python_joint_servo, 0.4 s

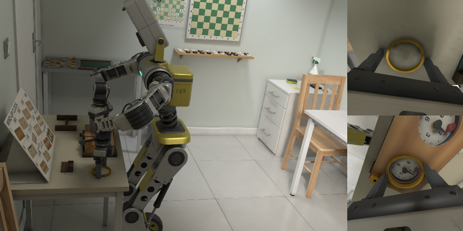R joints 61 28 -83 124 -115 98 137, 296 -57 71, 0 0 -100, 70 71 0, 83. L joints 89 66 -126 128 -115 62 -126, 294 261 13, 0 0 -100, -26 -97 0, 96. Torso joints 405. Base. Camera 379 1680 854, -24 -90 -37, -97 21 11
right.servo_j([1.067, 0.487, -1.453, 2.159, -2.014, 1.708, 2.395])
right.gripper.move(0.083)
left.servo_j([1.547, 1.153, -2.194, 2.236, -2.014, 1.084, -2.208])
left.gripper.move(0.096)
torso.move(0.405)
base.move(0.000, 0.000, 0.000)

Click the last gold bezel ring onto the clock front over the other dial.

right.gripper.move(0.097)
left.servo_j([1.551, 1.156, -2.192, 2.240, -2.010, 1.089, -2.209])
left.gripper.move(0.072)
